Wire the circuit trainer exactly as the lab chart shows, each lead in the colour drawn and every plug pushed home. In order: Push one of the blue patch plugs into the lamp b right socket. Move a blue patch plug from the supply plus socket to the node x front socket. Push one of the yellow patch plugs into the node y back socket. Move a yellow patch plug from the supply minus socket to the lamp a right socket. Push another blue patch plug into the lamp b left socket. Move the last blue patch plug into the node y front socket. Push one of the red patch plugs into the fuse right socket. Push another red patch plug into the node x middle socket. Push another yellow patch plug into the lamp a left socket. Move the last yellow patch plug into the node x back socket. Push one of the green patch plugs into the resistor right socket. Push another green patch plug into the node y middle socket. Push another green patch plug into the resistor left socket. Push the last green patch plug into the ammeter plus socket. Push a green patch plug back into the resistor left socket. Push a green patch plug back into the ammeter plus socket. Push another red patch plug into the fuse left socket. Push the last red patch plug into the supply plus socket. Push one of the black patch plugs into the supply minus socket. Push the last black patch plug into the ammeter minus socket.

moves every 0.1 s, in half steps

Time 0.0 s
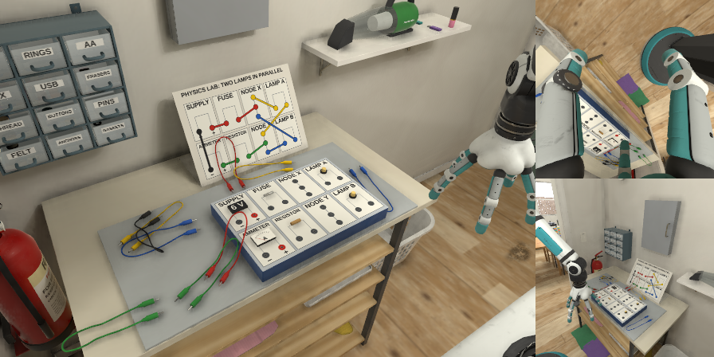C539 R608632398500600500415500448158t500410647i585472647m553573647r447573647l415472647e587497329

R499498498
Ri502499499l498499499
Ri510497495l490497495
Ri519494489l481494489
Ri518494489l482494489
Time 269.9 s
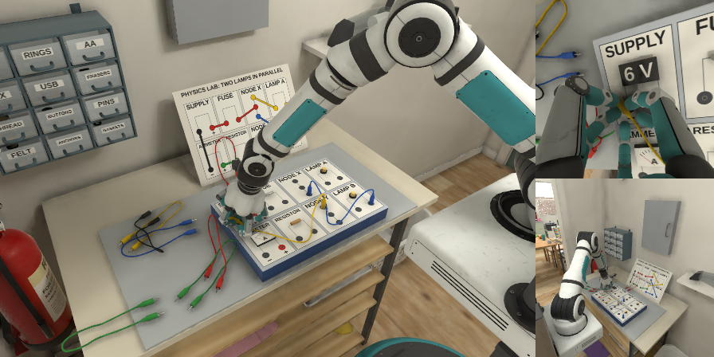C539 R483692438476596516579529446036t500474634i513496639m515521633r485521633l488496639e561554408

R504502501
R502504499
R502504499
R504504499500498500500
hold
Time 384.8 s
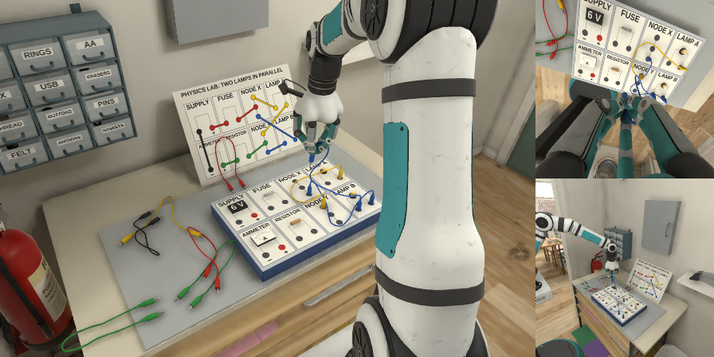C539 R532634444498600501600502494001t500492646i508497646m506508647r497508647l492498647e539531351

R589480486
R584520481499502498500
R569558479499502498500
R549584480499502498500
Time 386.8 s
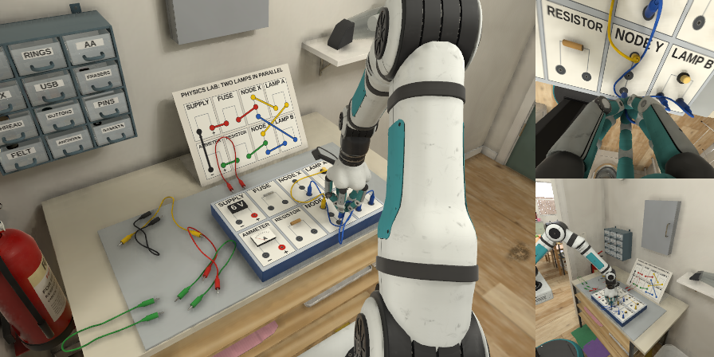C539 R552678440500600500600500491001t500492646i508497646m506508647r497508647l492498647e547543368

hold
hold
R501498498
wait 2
R501502496
R500504494
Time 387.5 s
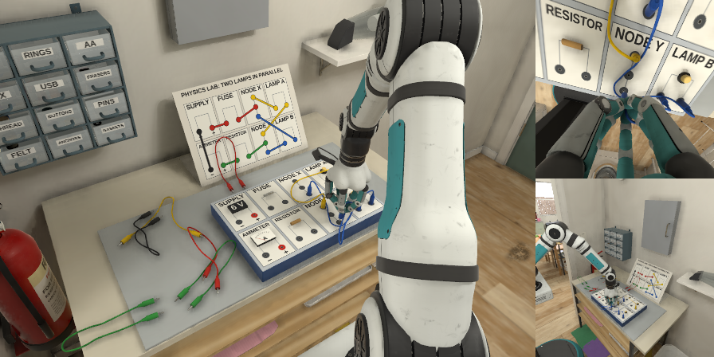C539 R552679440500600500600500491001t500492646i508497646m506508647r497508647l492498647e547543368

R500504494
R501502496
R501502498
R503502497
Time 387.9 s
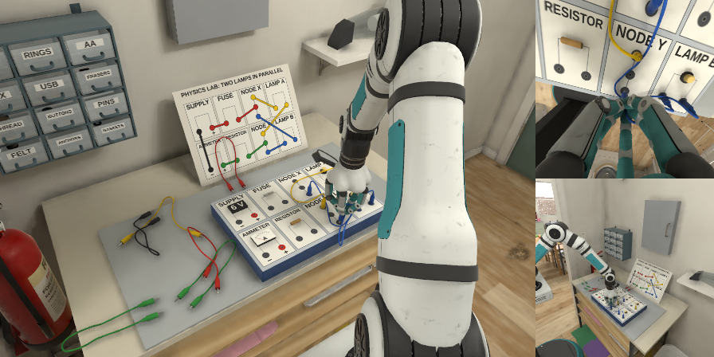C539 R552680439500600500600500491001t500492646i508497646m505508647r497508647l492498647e547544368

R503502497
R501504496
R501504496
R501504498
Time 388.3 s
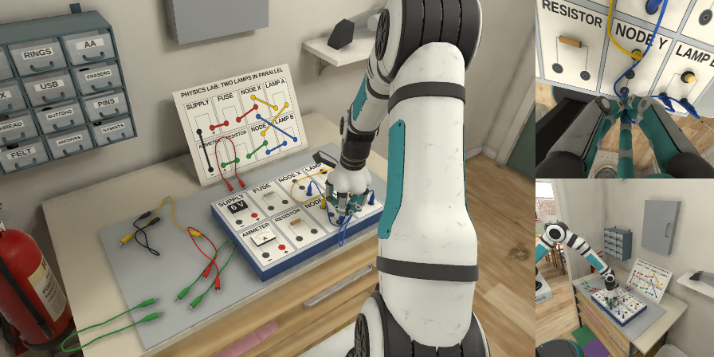C539 R552680439500600500600500491001t500492646i508497646m505508647r497508647l492498647e547544368

R498504499
R496504501
R494504502
R494504502
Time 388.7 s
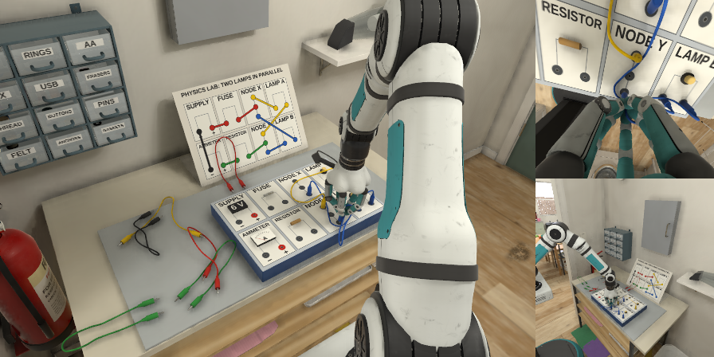C539 R552681439500600500600500491001t500492646i508497646m505508647r497508647l492498647e547544369

hold
hold
R499500498
hold
hold
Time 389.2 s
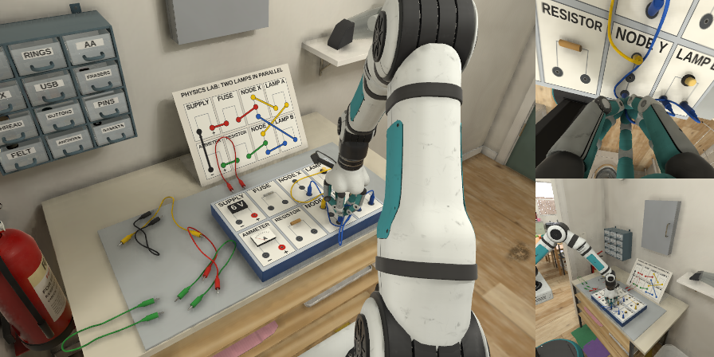C539 R551681440500600500600500491001t500492646i508497646m505508647r497508647l492498647e547545369

R499506498
R499512498
R499514498
R499516496
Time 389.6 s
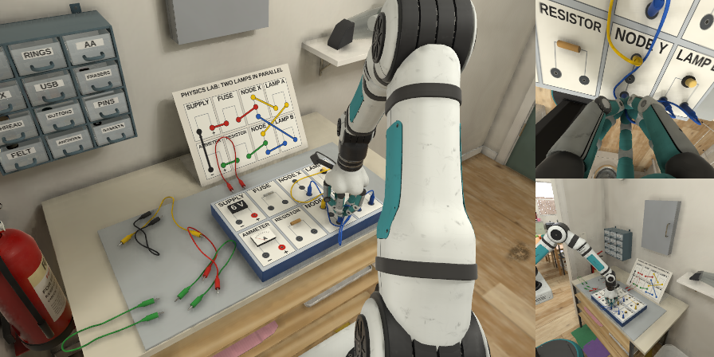C539 R551682440500600501600500491001t500492646i508497646m505508647r497508646l492498647e547545370

R499518496
R501520496
R499516498
R499516498
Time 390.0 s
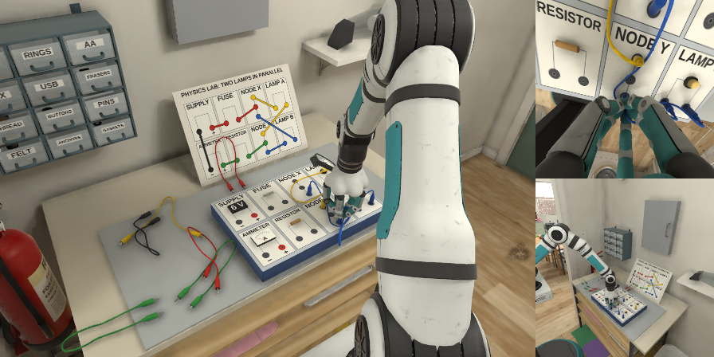C539 R551683440500600501600500491001t500492646i508497646m505508647r497508646l492498647e547546371

R499518498
R499520496t500502499i497502499m497496497l504500497
R501522496t500504499i495504498m496494496l503500497
R503522495t500505498i493505497m494491494l503499497
R501522498t500507497i490506495m492489493l506500495
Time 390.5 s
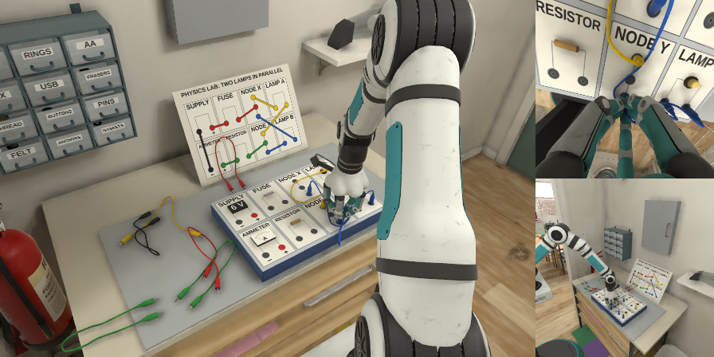C539 R551683440500600501600500491001t500491647i508496647m506507646r497507646l492497646e547546371

R501522498t500510494i490508494l508501495
Rt500512492i489509493m492490493l511502494
R499522496
hold
R499524496
hold
Rt500503499i498502498m499498499l504502499
Rt500505498i497503497m498496498l506503499
Rt500508497i495504496m498494498l507504498
Rt500510495i493505495m496493496l508504498
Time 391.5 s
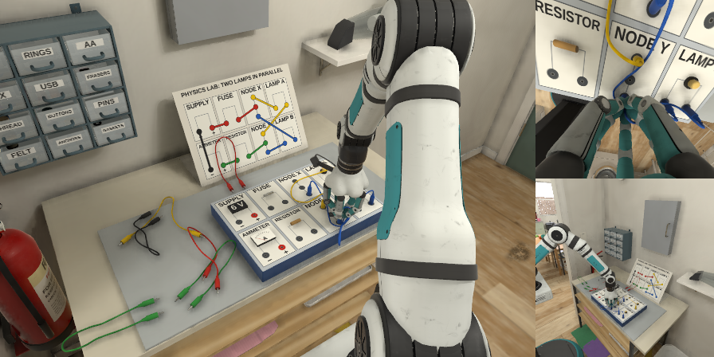C539 R551684440500600501600500491001t500491647i509497646m506507647r496508646l491498647e547546371

Rt500500497i508499501m504504500r497504500l496499500
Rt500490499i508498501m505506501r495506501l492498501
Rt500490499i508497501m505506501r494506501l493497501
Rt500488499i507496500m504507500r494506500l493496501
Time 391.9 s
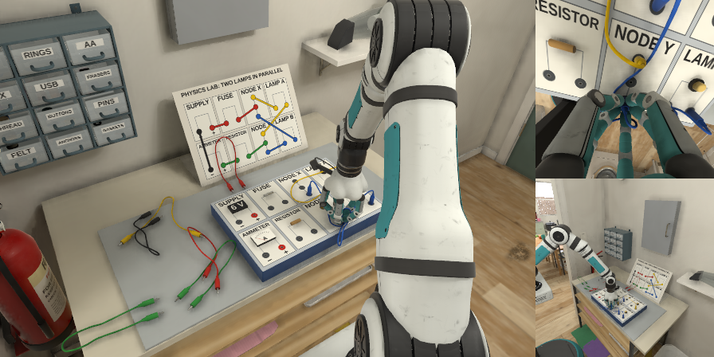C539 R551687440500600500600500491015t500483646i516495647m510512647r492513646l485496648e547547372

Rt500487499i507496500m504507500r494506500l493496500
Rt500491501i507498500m504507500r495506500l492497500
Rt500496502r495506501l492498500
Rt500501502l496499499
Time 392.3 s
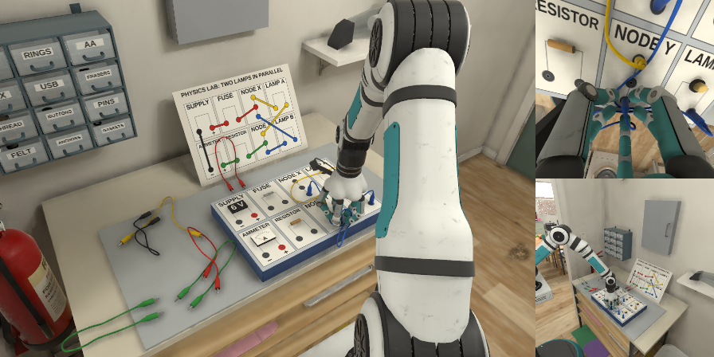C539 R551687440500600500600500491031t500473646i523492647m513518646r488518646l477492648e547548372

Rr498502501
Rl500500499
Rt500501500
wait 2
R501474498
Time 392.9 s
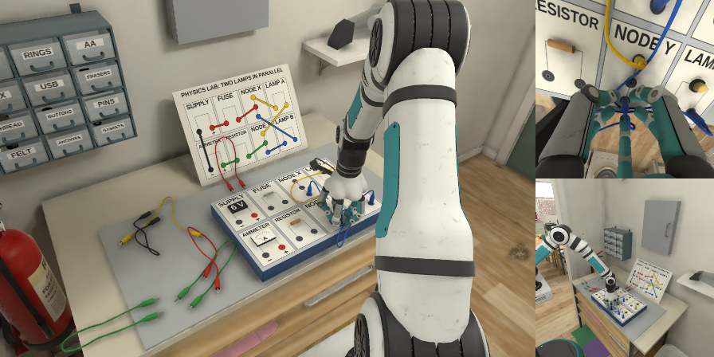C539 R551686440500600500600500491031t500476647i523492647m514519647r487519646l477492647e547548372

R501450498
R499438498
R499442498
R500442500
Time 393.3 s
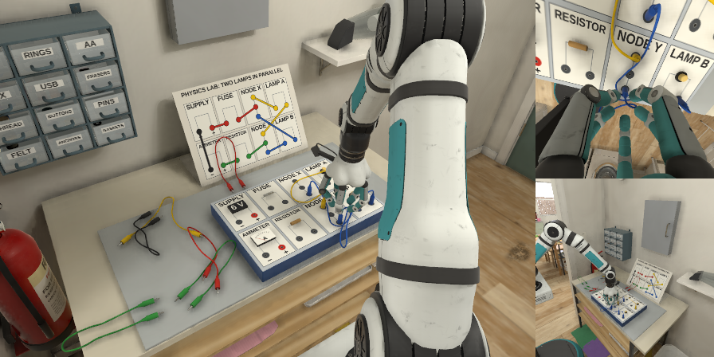C539 R551675440500600500600500491032t500476647i523492647m514519647r486519646l477492647e547542366

R501442498
R501434498
R499424498
R500418500
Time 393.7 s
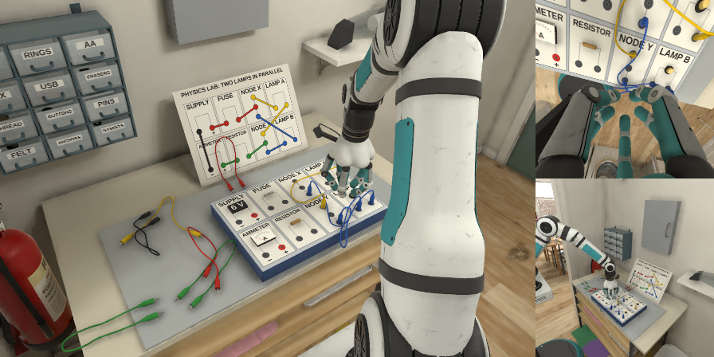C539 R551659440500600501600500491032t500476647i523492647m514519647r486519646l477492647e546536359

R500418500
R501420498
R501426498
R501452498
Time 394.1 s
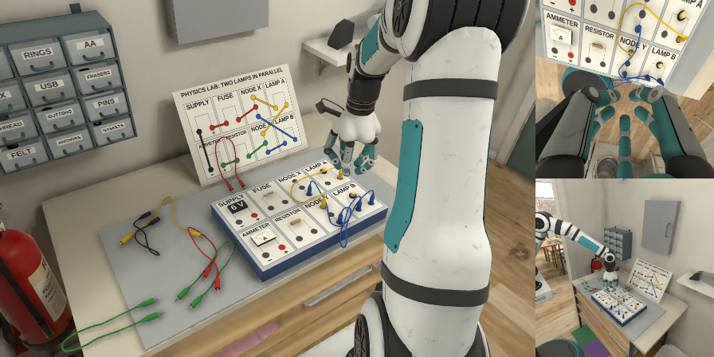C539 R551643440500600501600500491032t500476647i523492647m514519647r486519646l477492647e546531351

hold
hold
hold
hold
hold
